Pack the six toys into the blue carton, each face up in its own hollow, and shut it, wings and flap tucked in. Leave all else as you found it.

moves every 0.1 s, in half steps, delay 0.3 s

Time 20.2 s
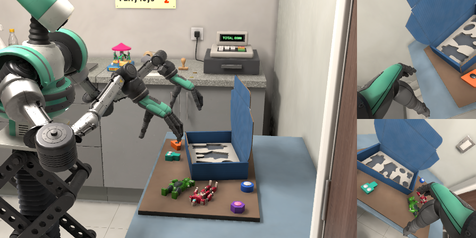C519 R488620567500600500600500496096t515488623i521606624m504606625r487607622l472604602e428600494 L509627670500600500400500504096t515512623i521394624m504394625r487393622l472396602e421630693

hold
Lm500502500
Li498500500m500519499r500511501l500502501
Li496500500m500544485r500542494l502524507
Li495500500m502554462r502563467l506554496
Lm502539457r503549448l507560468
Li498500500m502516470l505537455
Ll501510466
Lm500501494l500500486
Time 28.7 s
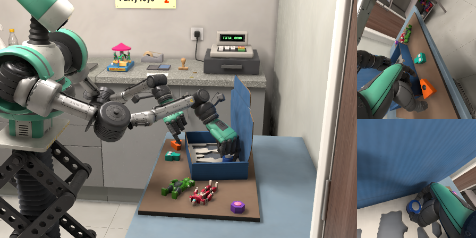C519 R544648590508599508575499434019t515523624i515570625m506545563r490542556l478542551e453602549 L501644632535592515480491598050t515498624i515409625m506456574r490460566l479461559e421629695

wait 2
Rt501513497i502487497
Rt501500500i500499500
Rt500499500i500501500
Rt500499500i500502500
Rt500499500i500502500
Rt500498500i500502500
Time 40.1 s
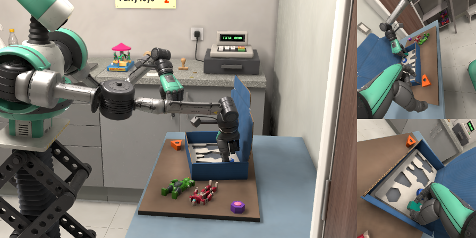C519 R541649576514597482495519598011t515528624i515562626m507545562r490543556l478542551e459584546 L493623647501600500458500591050t515498624i515409625m506456574r490460566l479461559e424624698

Rt500496500i500505499m500499504r500498503l500500502
Rt500498500r500497504l500499503
Rm500499508r500498507l501498506
Ri500501500m500500505
Rm500501504r500500504l500500503
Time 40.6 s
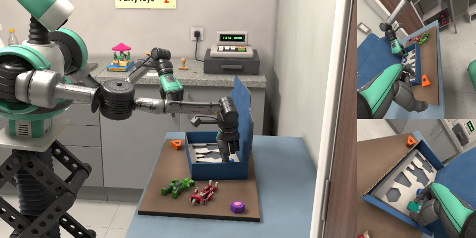C519 R541649577514597482495519598015t515525624i515566625m507544565r490542558l478541552e459584546 L493623647501600500458500591050t515498624i515409625m506456574r490460566l479461559e424624698

Rm500500502r500500502l500500502
Rm500500502r500500502
Rm500500502
Rm500500502l500500501
R500490498 L501506496502502498500
R498476498 L504516488505506493500
R496450489502504500500 L510534475510512485500
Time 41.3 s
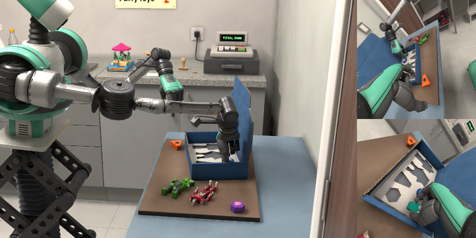C519 R541649577514597482495519598016t515525624i515569625m507544573r490540566l479540559e459584546 L493623647501600500458500591050t515498624i515409625m506456574r490460566l479461559e424624698

R490424476502512498500t500501500e494470406 L518554460518520476500
R483414453503524496500 L522566451521524471500
R474426431505536497500 L520570448519526467500
R473446413507544495500 L517560456517522470500
R475470403507552495500 L513544468512516478500
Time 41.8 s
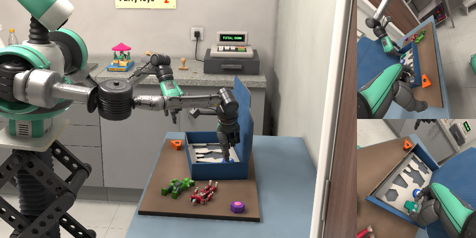C519 R540637573514597481502519598016t515525624i515569625m507544574r490540566l478540559e457579528 L496633641514599509468496595050t515498624i515409625m506456574r490460566l479461559e423626697

R484492396505556495500e444492406 L507526481506508487500
R498504394503558492500e445490425 L501510494501504494500
R514518397503558492500e457498449 L500500500
R528538399503556492500e472508469
R537558407501552492500
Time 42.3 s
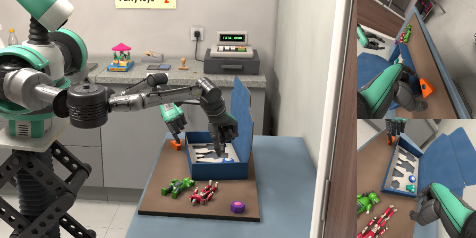C519 R534628548511597480546513588015t515526624i515569625m507544574r490540566l478540559e442576500 L500645632535592516480490598050t515498624i515409625m506456574r490460566l479461559e421629695

R539570417499548492500
R534564437499538494500
R525548457499526496500
R514528476497514495500
R505512491
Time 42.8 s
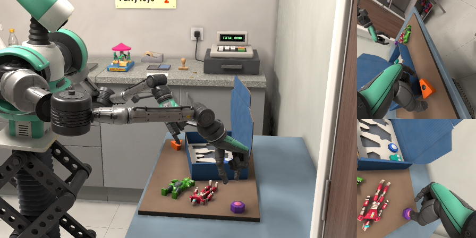C519 R540639525508597477580507560015t515526624i515569625m507544574r490540566l478540559e438579496 L500644632535592516481491598050t515498624i515409625m506456574r490460566l479461559e421629695

L500500500
R500500502500500500500
R500500502
L500506500t500494500i500507500
R500498500 L500516500
L500524500t500494500i500507500
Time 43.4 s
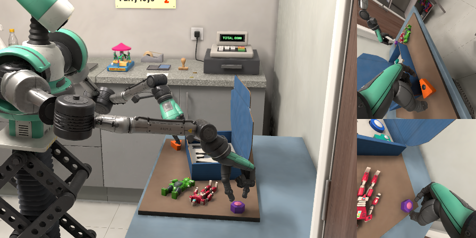C519 R544646518508597475587505549015t515526624i515569625m507544574r490540566l478540559e439582498 L500645632535592516481491598050t515498624i515409625m506456574r490460566l479461559e421629695

L500526500t500495500i500506500
L500524500t500495500i500506500
L500514500500498498500t500495500i500505500
L500506500i500505500
L500502500500500500500t500501500i499500500
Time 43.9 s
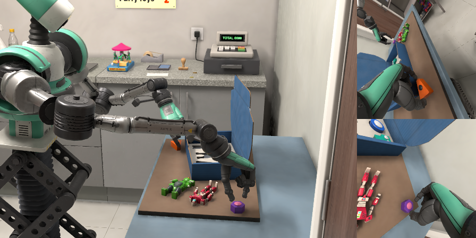C519 R544646518508597475587505549015t515526624i515569625m507544574r490540566l478540559e439582498 L501650633535592516481491598037t515490624i515419625m506456574r490460566l479461559e419630695

Lt501491499i501509499m500500499r500500499l500500499
L500502502t501480498i502518497m500500497r500500497l500500497
Lt502474496i503525495m500500497
Lm500500497r500500497l500500497
Lt502473495i503527494m500500497r500500497
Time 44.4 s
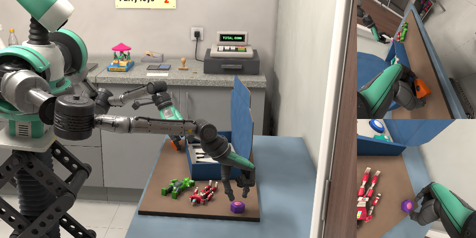C519 R544646518508597475587505549015t515526624i515569625m507544574r490540566l478540559e439582498 L501651632535592516480491598034t515488624i515422625m506456574r490460566l479461559e418630695

L500502500m500500497r500500497l501499498
Lm500500497r500500497l501499498
hold
Lm500500497r500499497l500500498
hold
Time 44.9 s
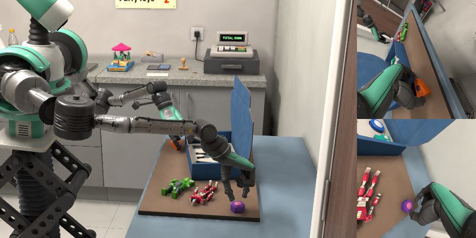C519 R544646518508597475587505549015t515526624i515569625m507544574r490540566l478540559e439582498 L501651632535592516480491598031t515486624i516424625m506456569r490460561l479461555e418630695

Lt503473494m500500497l500499498
Rt500493500i500506500 L500494500
Rt500488500i500511500 L500478500m500499498r499499499l500499499
Rt500487500i500512500 L505450495500494500500
L510422485500484500500e540492476
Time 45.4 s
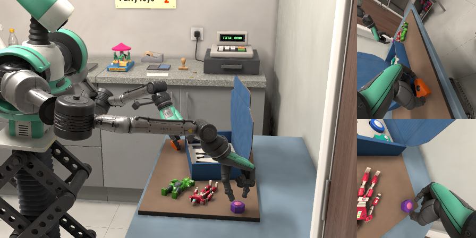C519 R544646518508597475587505549017t515525624i515570625m507544574r490540566l478540559e439582498 L501650632535592516480491598031t515486624i516424625m506456564r491459557l479459552e419630695

L517416468500472500500r500498499l500499500
L525428453500460500500
L533452442502450500500
L538476435502442500500
L541492431500438498500
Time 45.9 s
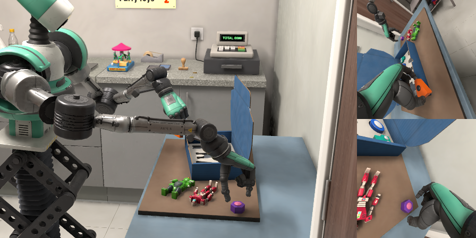C519 R544646519508597475587505549036t515512624i515582625m507544574r490540566l478540559e439581498 L503635628532592521466491594031t516486624i516424625m506455563r490457556l478458551e426629690

L541498431500438498500e549482419
L539500431500438498500e559460434
L541500431500438498500e566442441
L543508434500438498500e560434437
L542520436500438498500e545438420
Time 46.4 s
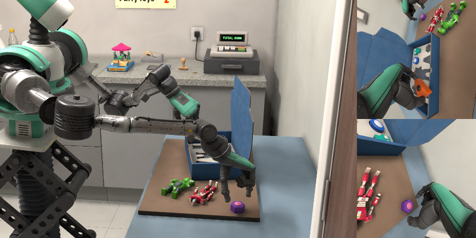C519 R544646518508597475587506549036t515512624i515582625m507544574r490540566l478540559e439581498 L514630609514592536419490557031t516486624i516424625m506455563r490457556l478458551e444623666

L540538439500442498500e530448414
L533558444498448498500e521450418
L527562458498460498500e512454433
L518546474498472498500e508464451
L508530485498484500500e503478470
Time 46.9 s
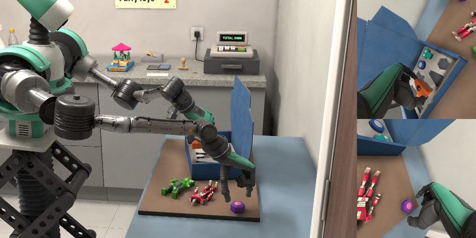C519 R544646518508597475587506549036t515512624i515582625m507544574r490540566l478540559e439581498 L523636594496592539401490511031t516486624i516424625m506455563r490457556l478458551e454610649

L503514494
hold
hold
hold
L500502498
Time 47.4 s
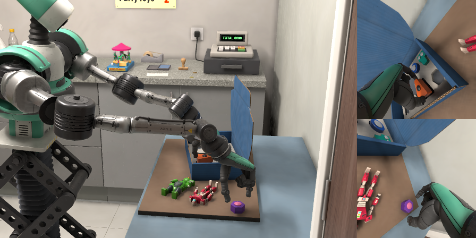C519 R544646519508597475587506549036t515512624i515582625m507544574r490540566l478540559e439581498 L526645589489592537401491492031t516486624i516424625m506455563r490457556l478458551e456601638

L499504496500504500500
L499508496e503496505
L500510500e505494507
L500510502e503494505
L500510500e502496502
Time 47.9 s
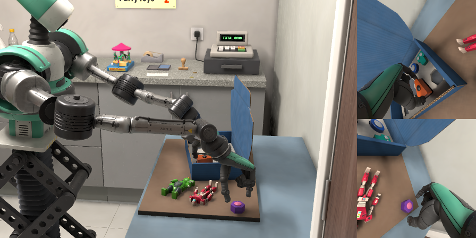C519 R544646518508597475587506549036t515512624i515582625m507544574r490540566l478540559e439581498 L526646588490592537401491494031t516486624i516424625m506455563r490457556l478458551e456601638

L500506500e502496502
hold
L500500500
hold
hold
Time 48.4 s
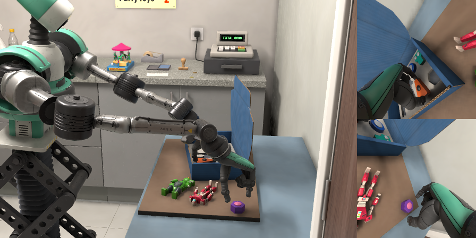C519 R544646518508597475587506549036t515512624i515582625m507544574r490540566l478540559e439582498 L526648588490592537401491494031t516486624i516424625m506455563r490457556l478458551e457600638

Lt501487499i501514498
Lt500501500i500501500
Li500499500e503494505
Lt500501500i500498500
Lt500501500i500498500
Lt500502500i500497500
Lt500503500i500493500m500501504r500502504l500502502
Li500493500m500501506r500501503l500501503
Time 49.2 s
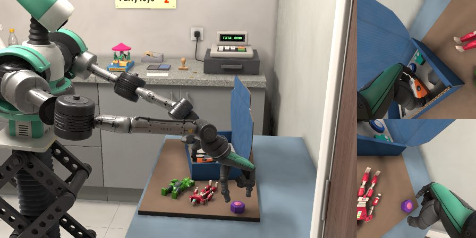C519 R544646518508597475587506549036t515512624i515582625m507544574r490540566l478540559e439582498 L526648588490592537401491494036t516489625i515422625m506455563r490457556l478458551e457599639

Lt499501500i500494500m500500507r500502507l501502505
Lt499499500m500500506r500501505l500501503
Lm500500505r500500504
Lt500499500m500500504r500500502l500500502
Lr500500502
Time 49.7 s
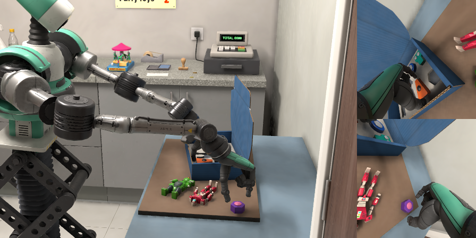C519 R544646518508597475587505549036t515512624i515582625m507544574r490540566l478540559e439582498 L526648588490592537401491494041t515491625i515415625m506456569r490459562l479460555e457599639

hold
Li501500500r500501501l500500502
R500506502t500506500i500495500 L500492500t500497500i500504500l501501501
R502516502 L500478502t501492500i501508500m500500497r500500498l501500499e509482507
R501524504i500495500 L497454508498502500500t500501500i500501500m500501500r500500501l501500501e518466527
R500526502t500504500i500495500 L491430517496504499500m500500501r500500501l500500501e527450549
R498522502t500503500i500495500 L480418535494506499500e527452575
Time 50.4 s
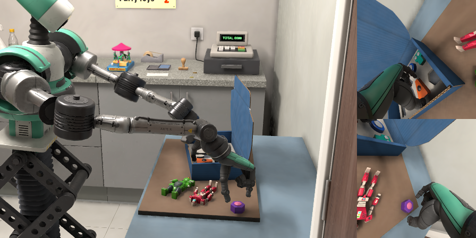C519 R544647519508597475587505549034t515513624i515581625m507544574r490540566l478540559e439582498 L526648588490592537401491494039t515490625i515415625m506456574r490460566l478461559e457599639

R500514502t500504500i500495500 L470416552492508499500e517470596
R500506502t500504500i500496500 L459430569488510498500e504490614
Rt500504500i500495500 L451452583484512500500
Rt500504500i500496500 L445474593482514499500
Rt500501500i500499500 L444490597482516499500
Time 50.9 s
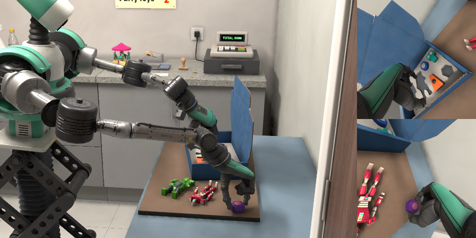C519 R544653519508597475587506549022t515520624i515571625m507544574r490540566l478540559e440584499 L521628596494594533400493500039t515491625i515416625m506456574r490460566l479461559e463589661

Rt501509498i501491498m500500499r500500499l501500499 L444496597482516499500
Rt501519495i502481494m500500497r500500497l501500497 L444498597482516499500
Rt502525492i503475491 L445500595482516501500
Rm500500497r500500497l500500497 L445500595482516501500
Rt502525493i504475492m500500497r500500497 L450500587484514501500
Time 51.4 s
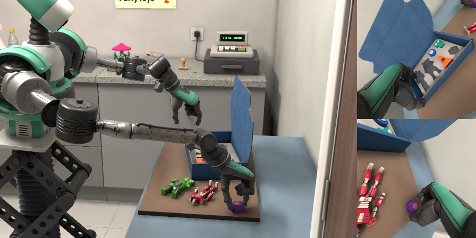C519 R544653519508597475587506549019t515523624i515569626m507544573r490540566l479540559e440584499 L509624618499598519401497514039t515491625i515416625m506456574r490460566l479461559e455593690

Rm500500497l500500498 L456498576486512502500
Rm500500497r500500497l501501498 L467498558490508502500
L478500539494506501500
Rt502525492m500500497r500501497l500501498 L488502522496504501500
L496500510
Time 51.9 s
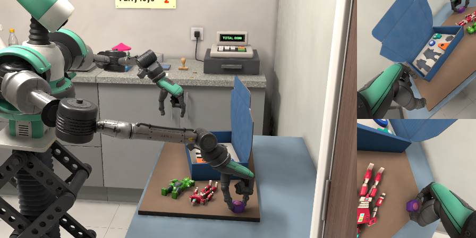C519 R544653519508597475587505549017t515524624i515568625m507544568r490540561l479540555e440584499 L496624641501600504404500528039t515491625i515416625m506456574r490460566l479461559e430590719

Rm500500497l500500498
Rm500501498r499501499l500501498
hold
R497490506500502500500
R493476517500504500500r500501499
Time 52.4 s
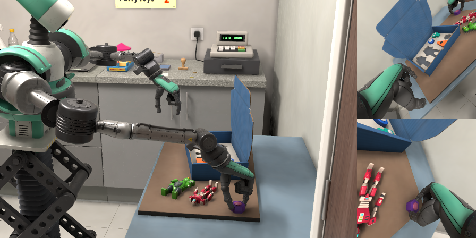C519 R544653519508597475587506549016t515525624i515568625m507544564r490541557l479541552e440584499 L493624646500600500405500530039t515491625i515416625m506456574r490460566l479461559e422586724

R486450538500508500500
R479424559500512500500e496460489
R472406579500516500500e499452494
R465400594500520502500 L498500502
R462412601500522502500
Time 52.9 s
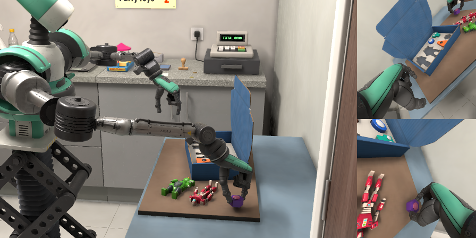C519 R542648523507597475588505546017t515525624i515568625m507545563r490542556l478542551e439582498 L493624646500600500405500530039t515491625i515416625m506456574r490460566l479461559e422586724

R461434605500524500500
R463468606500524500500
R463506606500522502500e535492548
R467538598500520502500e536504552
R470562586500518500500e532520552
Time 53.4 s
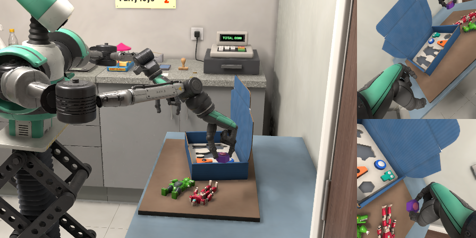C519 R534625548503597474596505529017t515525624i515568625m507545563r490542556l478542550e442572500 L493624646500600500405500530039t515491625i515416625m506456574r490460566l479461559e422586724

R476578565500516500500t501524492i505474491r500501500e525532544
R485576544500510500500e517532535
R490566525500506500500e510530526
R496548510e504520513
R498528500
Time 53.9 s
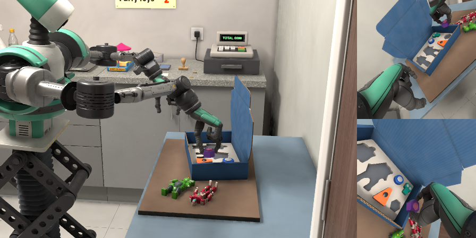C519 R526635572499597474599504512017t515525624i515568625m507545563r490543556l478542550e451574513 L493624647500600500405500530039t515491625i515416625m506456574r490460566l479461559e422586724

Rt505524493
R500500500
hold
hold
R500500500
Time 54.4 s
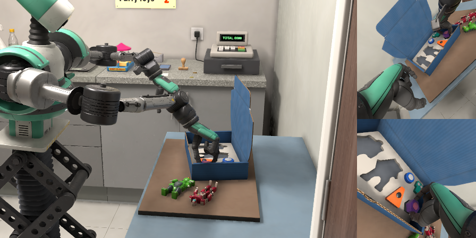C519 R525646575498597474599504509016t512525624i518568626m507545563r490543556l478542550e452579516 L493624646500600500405500530039t515491625i515416625m506456574r490460566l479461559e422586724

R498504500500502500500t506524493i501475491
R498508500
R498510500
R500510500
R500510500
